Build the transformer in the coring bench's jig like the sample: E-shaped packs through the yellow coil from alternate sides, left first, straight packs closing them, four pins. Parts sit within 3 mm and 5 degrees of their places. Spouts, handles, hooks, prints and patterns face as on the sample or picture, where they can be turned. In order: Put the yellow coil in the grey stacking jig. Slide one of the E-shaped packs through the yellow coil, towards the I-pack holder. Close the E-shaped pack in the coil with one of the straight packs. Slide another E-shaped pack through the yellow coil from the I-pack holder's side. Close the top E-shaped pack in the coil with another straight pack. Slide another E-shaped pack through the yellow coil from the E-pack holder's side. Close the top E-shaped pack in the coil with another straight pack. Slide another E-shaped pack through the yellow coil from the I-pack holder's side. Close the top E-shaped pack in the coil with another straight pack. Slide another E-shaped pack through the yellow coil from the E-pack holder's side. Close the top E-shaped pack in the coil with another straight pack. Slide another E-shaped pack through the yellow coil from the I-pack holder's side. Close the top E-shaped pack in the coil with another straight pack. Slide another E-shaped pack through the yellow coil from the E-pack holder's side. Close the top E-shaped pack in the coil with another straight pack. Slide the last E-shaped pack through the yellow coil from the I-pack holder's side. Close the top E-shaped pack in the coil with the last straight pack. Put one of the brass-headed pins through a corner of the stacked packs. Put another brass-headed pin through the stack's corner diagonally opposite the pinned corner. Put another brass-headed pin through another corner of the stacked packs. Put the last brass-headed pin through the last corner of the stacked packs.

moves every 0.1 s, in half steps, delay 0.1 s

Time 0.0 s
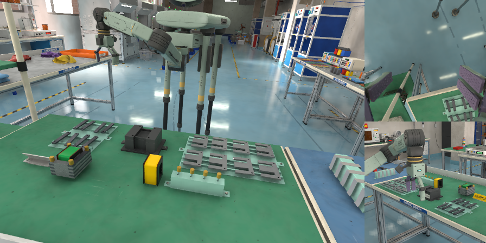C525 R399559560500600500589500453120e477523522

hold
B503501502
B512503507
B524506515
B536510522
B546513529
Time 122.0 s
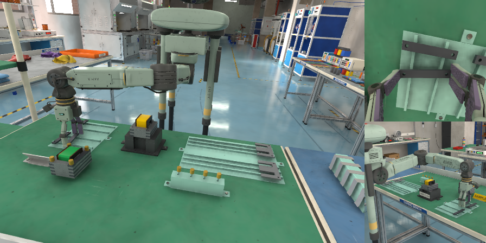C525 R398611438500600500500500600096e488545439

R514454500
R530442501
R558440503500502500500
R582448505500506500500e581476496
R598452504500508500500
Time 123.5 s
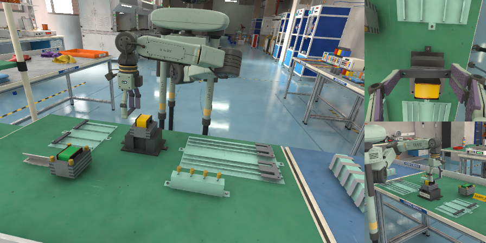C525 R463578438499600500515500599096e551533452

R607500488500506497500e587510556
R598508489e576496561
R579518490e562504552
R547534494e538516529
R512544499e513520505
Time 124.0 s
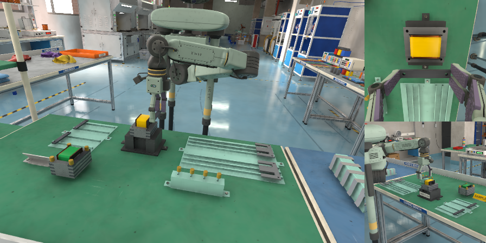C525 R485582436500600500518500598096e569536464

R488540501500500500500e497512492
R481526504e488508487
R485512503
R491504501
hold
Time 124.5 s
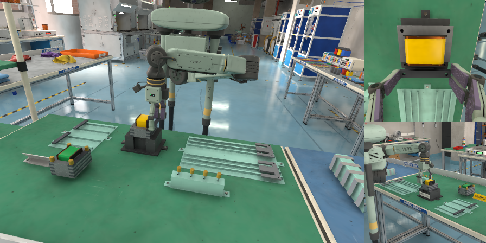C525 R482588436500600500518500598096e568538462

hold
hold
R496500501
R490500503
R488502504
R490502503
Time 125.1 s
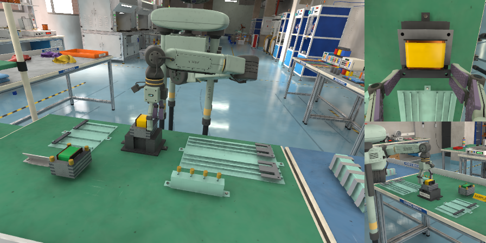C525 R480589437500600500518500598096e566537461

R494504502
R496508501
R498510501
R500508500
R500504500
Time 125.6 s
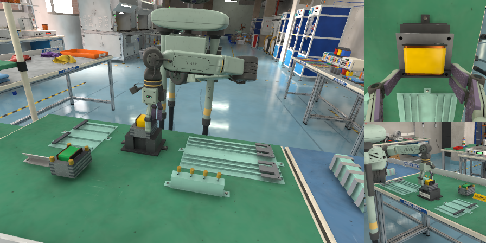C525 R479590437500600500518500598096e566538460

R500502500
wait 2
R500500500
hold
R500500500500502500510
R500500500500502500508
R500500500500500500500
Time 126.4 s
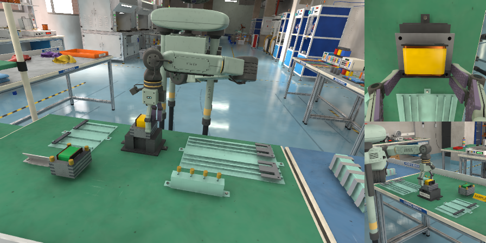C525 R479591437500600500519500598098e566538460

hold
hold
hold
R502488499
R506476498
R527474496
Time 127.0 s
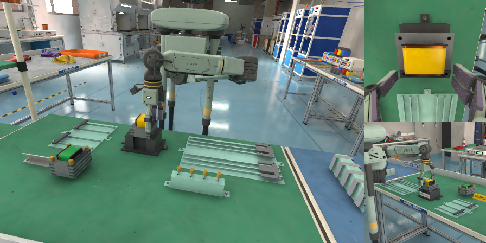C525 R479588437500600500518500598104e566537461

R552480490
R579494483
R599502476
R607510471
R606512466e550508567
